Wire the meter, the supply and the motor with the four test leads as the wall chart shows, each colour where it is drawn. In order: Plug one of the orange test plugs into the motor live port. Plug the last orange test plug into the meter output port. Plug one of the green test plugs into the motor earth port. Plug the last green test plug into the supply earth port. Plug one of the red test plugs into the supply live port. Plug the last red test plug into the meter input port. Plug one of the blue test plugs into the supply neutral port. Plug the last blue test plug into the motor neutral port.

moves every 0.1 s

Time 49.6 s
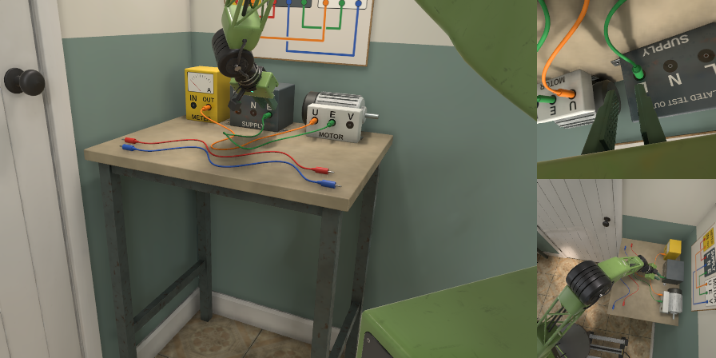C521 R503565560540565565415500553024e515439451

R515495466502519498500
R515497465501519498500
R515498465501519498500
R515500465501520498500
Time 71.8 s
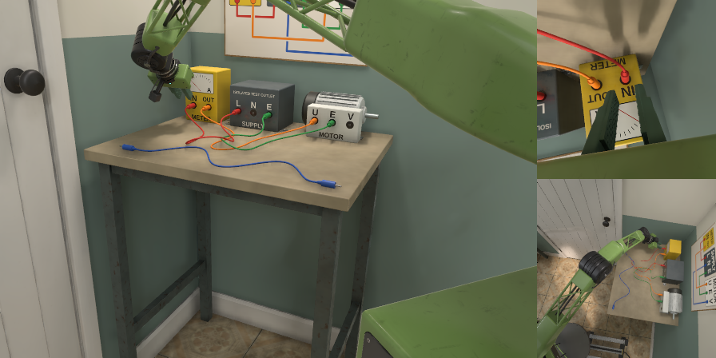C521 R438565585517564575403500523024e488474456

R491496470502481499500
R491496469502481499500
R492497470501482500500
R492499471501483501500
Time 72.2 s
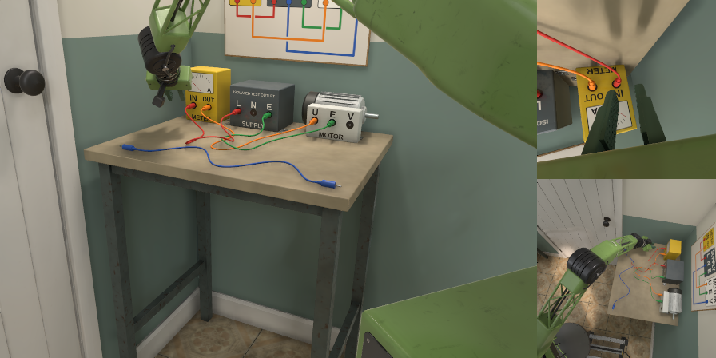C521 R434563572496561579400500495024e492457448

R493500474501485501500
R494501476501486500500
R494501477500487500500
R495501479500487500500
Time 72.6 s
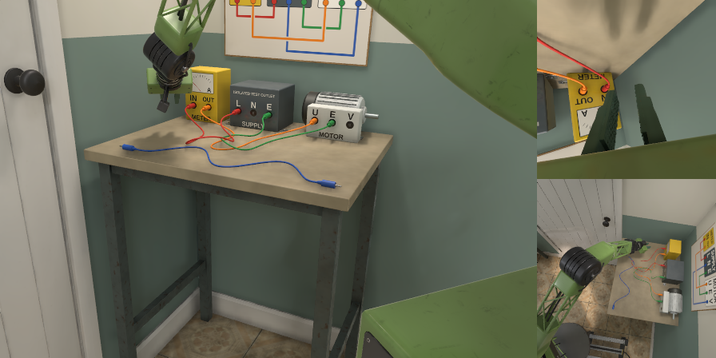C521 R431563561480560577403500475024e495448445

R494501480500488500500
R495502481500489501500
R495502480500489501500
R495502481500488500500
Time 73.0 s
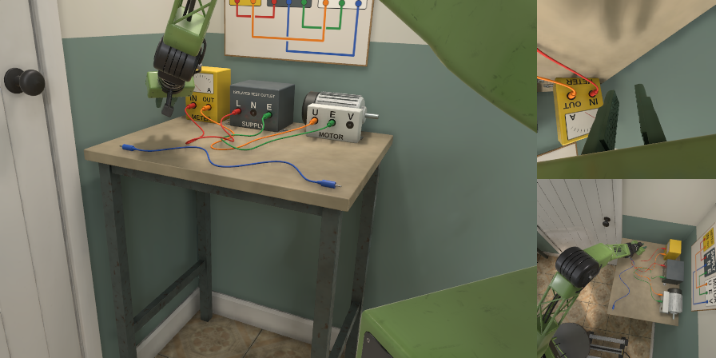C521 R428564552466559573409500458024e497443443

R494502481500488500500
R495504480500488500500
R495503479500488500500
R494503478500487500500
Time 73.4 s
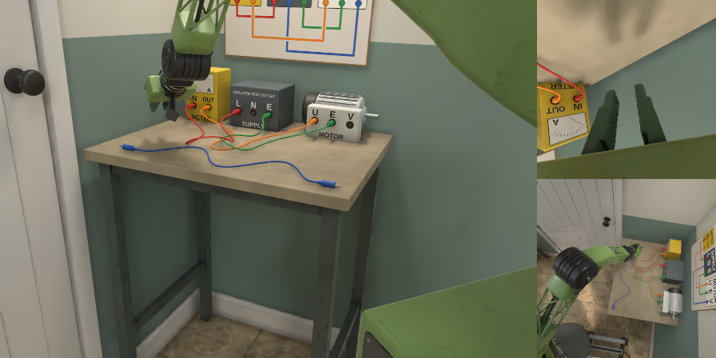C521 R425565544454559566418500443024e499440442

R494504477499487500500
R494505475499486500500
R494506472500484500500
R493507469500482500500
